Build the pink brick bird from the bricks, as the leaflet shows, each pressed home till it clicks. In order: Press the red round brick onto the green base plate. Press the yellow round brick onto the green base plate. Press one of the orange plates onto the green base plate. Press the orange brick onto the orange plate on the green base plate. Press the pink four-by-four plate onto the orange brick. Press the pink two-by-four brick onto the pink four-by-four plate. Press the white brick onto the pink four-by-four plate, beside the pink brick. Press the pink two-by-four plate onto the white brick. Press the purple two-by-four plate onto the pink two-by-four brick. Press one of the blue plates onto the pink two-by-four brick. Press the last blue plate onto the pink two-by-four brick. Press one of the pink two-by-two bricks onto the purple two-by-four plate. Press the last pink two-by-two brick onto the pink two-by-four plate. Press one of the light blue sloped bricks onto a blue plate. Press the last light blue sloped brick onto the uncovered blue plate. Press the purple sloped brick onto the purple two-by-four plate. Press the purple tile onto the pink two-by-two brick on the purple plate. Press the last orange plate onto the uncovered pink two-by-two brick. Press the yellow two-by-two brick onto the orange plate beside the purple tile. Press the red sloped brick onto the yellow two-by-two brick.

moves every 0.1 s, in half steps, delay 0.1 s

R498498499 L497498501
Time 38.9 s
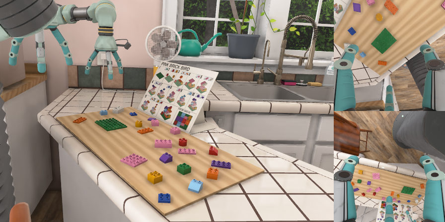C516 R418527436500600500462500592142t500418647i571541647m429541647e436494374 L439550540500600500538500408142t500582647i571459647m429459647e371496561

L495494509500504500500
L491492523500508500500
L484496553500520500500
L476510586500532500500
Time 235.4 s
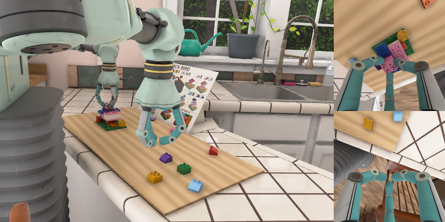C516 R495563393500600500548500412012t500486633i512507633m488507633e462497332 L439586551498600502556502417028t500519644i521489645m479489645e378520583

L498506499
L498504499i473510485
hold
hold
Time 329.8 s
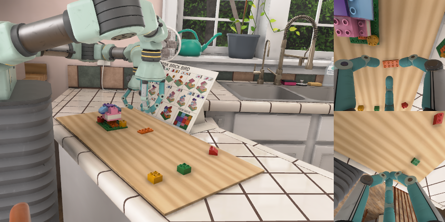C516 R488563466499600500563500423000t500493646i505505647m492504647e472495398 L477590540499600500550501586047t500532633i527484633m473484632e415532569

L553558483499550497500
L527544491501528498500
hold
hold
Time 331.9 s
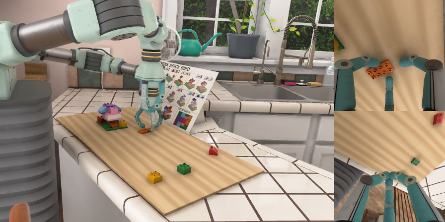C516 R488563466499600500563500423000t500493646i505505647m492504647e472495398 L486608537499600500573501568047t500532633i527484633m473484632e420541560

hold
hold
Lt500497500i496502500m503502500
Lt500489500i489506500m510506500
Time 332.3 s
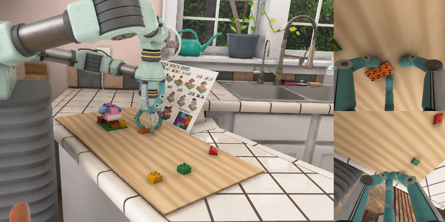C516 R488563466499600500563500423000t500493646i505505647m492504647e472495398 L486609537500600500573500568047t500532633i527484633m473484632e419541561

Lm510506500
Lt500488500i489506500m510506500
Lt500501499i497501498m502501498
Lt500501498i493503495m507503495
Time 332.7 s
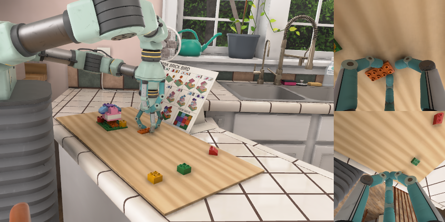C516 R487563466499600500563500423000t500493646i505505647m492504647e472495398 L486609537500600500573500568029t500519633i522489635m478489635e419541561

Lt500498496i488505491m512505491
Lt500492495i484507489m516507489
Lt500494496m516506490
Lt500497498
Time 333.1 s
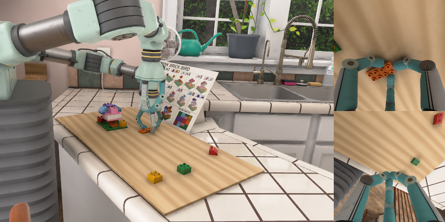C516 R488563466499600500563500423000t500493646i505505647m492504647e472495398 L486609537500600500573500568026t500517628i522493632m478492632e419541561

Lt500498499
hold
hold
hold
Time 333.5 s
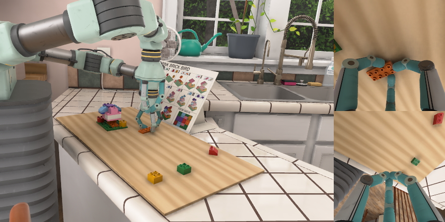C516 R488563466499600500563500423000t500493646i505505647m492504647e472495398 L486609537500600500573500568026t500517628i522493632m478492632e419541561

Rt500500499i499498498m503499498 L493474500500496500500
Rt500490500i509504500m493505499 L482448503500486500500
Rt500483500i520511501m482511500 L460416508500464500500e478470540
Rt500480500i522512500m479513500 L434402512498442499500
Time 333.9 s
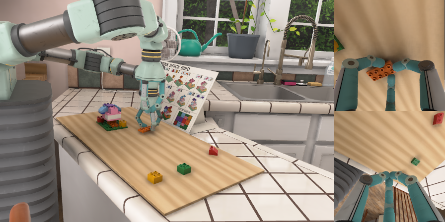C516 R488563466499600500563500423007t500488646i509506646m490505646e472495398 L485605537500600500570500571026t500517628i522493632m478492632e418538564

Rt500483500 L414400518497422501500
Rm492505499 L403406521497412501500
Rm498502500 L398416522497404501500
Ri501500500 L396426521497402501500
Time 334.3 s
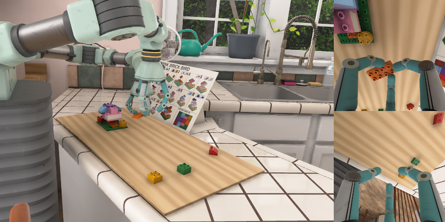C516 R487563466499600500563500423049t500468646i528517646m472516647e472495398 L472590540501600499535500594026t500517628i522493632m478492632e408534576

L393438522496400502500
Rt500501500i499499500m501499500 L392450521496398502500
L394470520495400504500
L402490518496408502500
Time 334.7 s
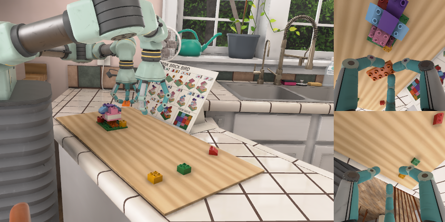C516 R488563466499600500563500423049t500468646i528516646m472517647e472495398 L455580544502600498480502598026t500517628i522493632m478492632e397534586

L426514514496430502500
L453526509497456501500
L477524503
L490514501499492502500
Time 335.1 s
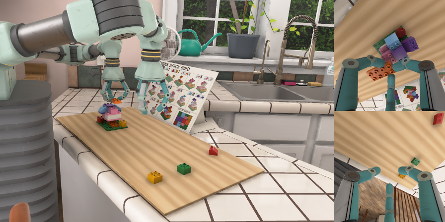C516 R487563466499600500563500423047t500469646i528516646m472516647e472495398 L444582546502600497445504584026t500517628i522493632m478492632e389540590

hold
hold
hold
hold
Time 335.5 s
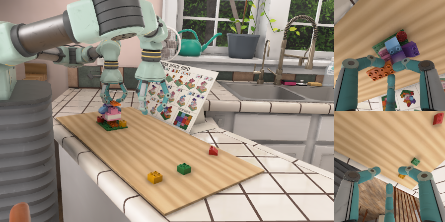C516 R487563466499600500563500423047t500469646i528516646m473516647e472495398 L443583546502600497444504583026t500517628i522493632m478492632e388541590

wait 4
L499498497
hold
hold
hold
L499496497m516503491
hold
hold
hold
L498504499502500501500
L498512499503500502500
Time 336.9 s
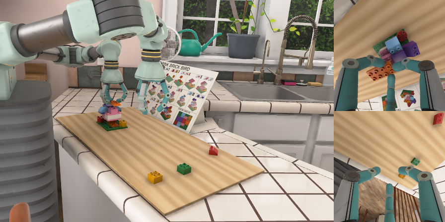C516 R487563466499600500563500423047t500469646i528516646m473516647e472495398 L444583546501600497444503583026t500517628i522493632m478492632e389540590

L498518499
L498518499
L498514499
L497508501e500496500
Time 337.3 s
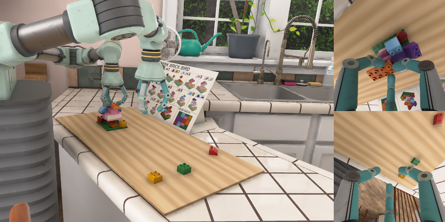C516 R488563466499600500563500423047t500469646i528516646m473516647e472495398 L444586546500600498444502583026t500517628i522493632m478492632e389542589

L497504501
L497502501
L498502499
L498504499
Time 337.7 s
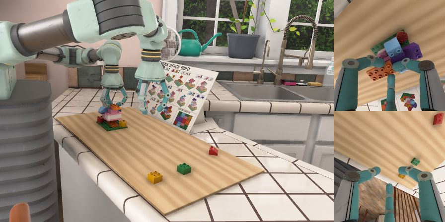C516 R487563466499600500564500423047t500469646i528516646m473516647e472495398 L444587546501600498444502583026t500517628i522493632m478492632e389541590

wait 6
L498496499
L498496499500498500500
hold
hold
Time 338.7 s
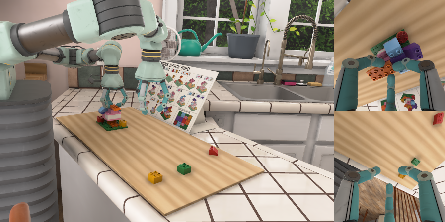C516 R488563466499600500563500423047t500469646i528516646m473516647e472495398 L444588546500600498443502582026t500517628i522493632m478492632e389541590

L498498499
L498500499
L498502499
hold
hold
L498502499m516503492
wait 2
L498500499t500499500i491502496m509502497
L498498499t500499500i499500500m501500500
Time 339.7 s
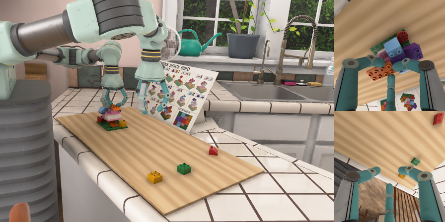C516 R487563466499600500563500423047t500469646i528516646m473516647e472495398 L444588546501600498443502582027t500517629i522493632m478492632e389542590

Lt500502500i501499500m499499500
Lt500503500i503498500m497498500
L498496499t500505500i504498500m496498500
L497490498t500507501i504496500m496497500
L497478498t500507502i502496500m499496500
L497468498t500506503i500496500m501496501
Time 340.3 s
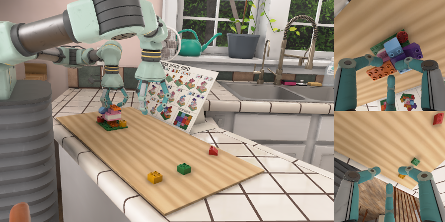C516 R487563466499600500563500423047t500469646i528516646m473516647e472495398 L444587546500600498443502582038t500524630i526489632m474489632e389541590

L498464499
L498466499i499498500
L498476499t500501501m500499500
Lt500501501
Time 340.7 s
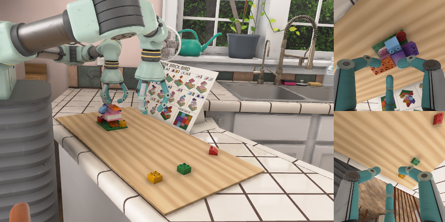C516 R487563466499600500563500423047t500469646i528516646m473516647e472495398 L444582546501600498443502582041t500528632i525486632m475486633e389538590

Li500499500
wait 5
Lt500491500i493504500m507504500
L499498497503502499500t500487500i490506500m511506500
L502502497i490506500m511506500
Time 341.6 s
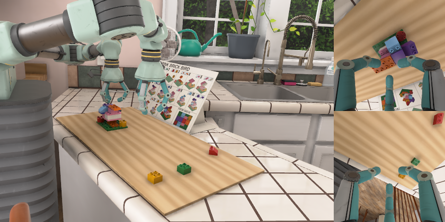C516 R487563466499600500563500423047t500469646i528516646m473516647e472495398 L444582546501600498443502582034t500524633i522487633m478487633e390537590

L503506495504502500500t500500498i497501498m503501498
L502510497t500496496i492505494m508504494
L499510497t500499500i498501500m502501500
L498508499
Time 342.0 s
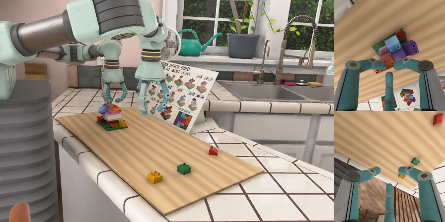C516 R487563466499600500563500423047t500469646i528516646m473516647e472495398 L444583546500600500444500583016t500517630i513492630m487492630e391538589

L498506499t500501501i500500501m500500501
L498508499t500495497i492505495m508505495
L498514499t500499499i498501499m502501499
L498520499t500496499i496502498m504503498
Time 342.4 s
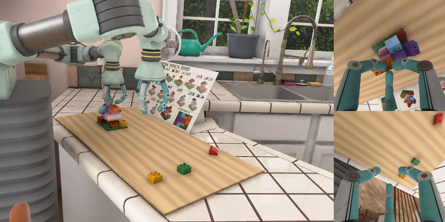C516 R487563466499600500563500423047t500469646i528516646m473516647e472495398 L444585546500600500444500583008t500514630i510495629m491494629e390539589

L498524499t500502503i505497504m495497504
L498522499t500502502
L497526498t500504503m495497504
Li505497504m495497504
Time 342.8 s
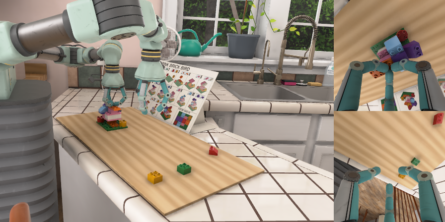C516 R487563466500600500563500423047t500469646i528516646m473516647e472495398 L444587546501600500444500583008t500513630i510494630m490494630e390540589

Lt500504504i506497505m494496504
L496510500t500505505i506496506m493496505
L496500500t500505506i507496507m493495506
L496492500t500506506i508495507m493495506
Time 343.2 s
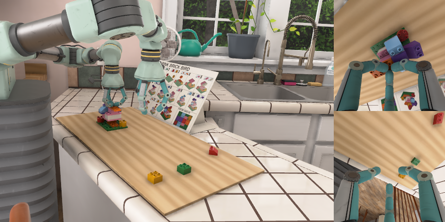C516 R487563466500600500563500423047t500469646i528516646m473516647e473495398 L445587546501600500444500583009t500513630i510494629m489494630e390540589

L496486500t500506506i508495507m494496506
L496488500i507496505m495497504
L497490498t500499499
Lt500497497
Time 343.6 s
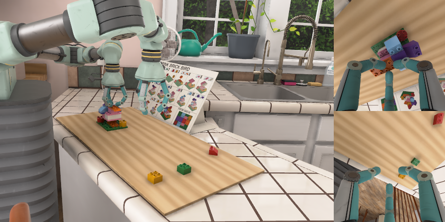C516 R488563466499600500563500423047t500469646i528516646m473516647e472495398 L444585546500600500444500583022t500519636i516490635m483490635e390539589

Li501499500m502501498
Lt500498498i500500499m504503497
Li498501498
R499502490 L498488503i496502497
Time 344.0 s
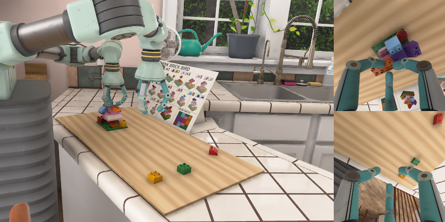C516 R487563466499600500563500423047t500469646i528516646m473516647e472495398 L444585546500600500444500583020t500516633i518490636m485491634e391539589

R502508473 L500470512i496502497
R508530444 L505448538i497502498
R514562415 L515426572
R519594392 L523414608
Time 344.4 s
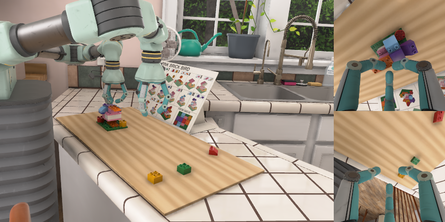C516 R488566462500600500563500423047t500469646i528516646m473516647e472498392 L445581549500600500444500583016t500515632i514492633m486492633e389534591

R522612382 L529412630
R521618384 L528420639
R518616394 L526432638
R514602415 L522452618
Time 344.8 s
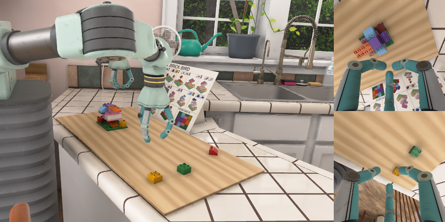C516 R492584444499600500563501423047t500469646i528516646m473516647e470509377 L450567569500600500444500583015t500515632i513492633m486492633e385522594

R509580440 L516476589
R505550465 L509492555
R501524482
hold
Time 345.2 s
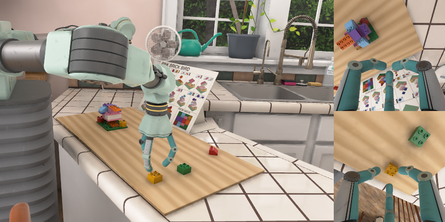C516 R494597434499600500564501423047t500469646i528516646m473516647e468515372 L453563584500600500444500583015t500515632i513492633m486492633e384519594

L499498502
hold
R497498501
hold
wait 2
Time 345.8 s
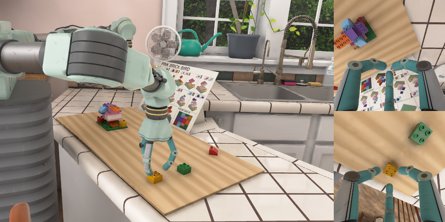C516 R494597434499600500563500423047t500469646i528516646m473516647e468515372 L453564584500600500444500583015t500515632i513492633m486492633e384519594

L497498498
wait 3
R500504500501502498500
R500514500
R500526500
R498532499
